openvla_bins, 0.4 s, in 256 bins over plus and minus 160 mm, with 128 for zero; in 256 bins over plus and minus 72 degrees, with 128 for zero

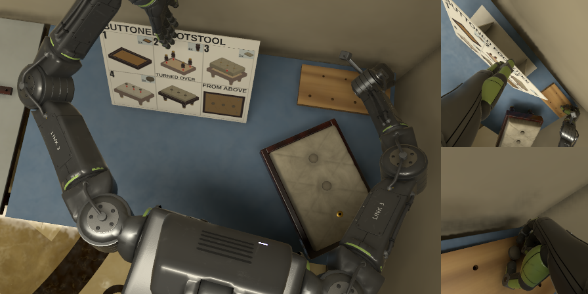R 460 -200 1277, 0 19 98, 80 -59 11, 22, tips 16 21 106, 17 73 107, 6 44 74, -10 40 66, -21 39 60. L -49 -281 910, 88 23 42, 44 -3 -90, 30, tips 55 -104 75, 27 -144 97, 4 -154 102, -18 -145 98, -40 -123 85. Base. Camera 1236, 0 -18 -98

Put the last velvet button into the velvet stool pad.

128 128 129 128 128 128 39 129 132 128 129 124 128 128 128 128 128 128 128 128 128 128 128 128 128 128 128 128 80 128 128 128 128 128 128 128 128 128 128 128 128 128 128 128 128 128 128
